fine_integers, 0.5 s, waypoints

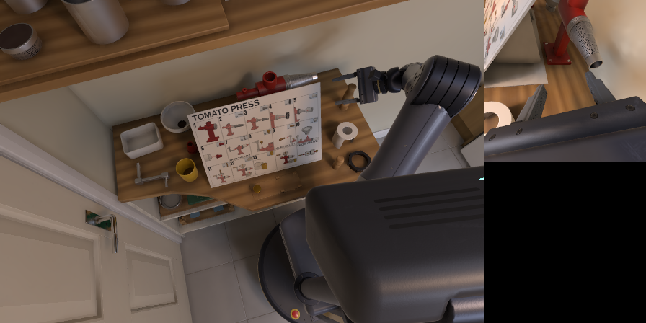R 505 -138 164, 41 76 -51, 83 -7 56, 66. Base. Camera -21 281 974, 41 -4 -91, -25 -97 -7
50472,-13788,16436,-16241,-20062,-14496,6639,0,0,0

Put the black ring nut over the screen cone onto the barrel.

34122,-18828,10941,-21334,-15760,-10021,10439,3,24,4
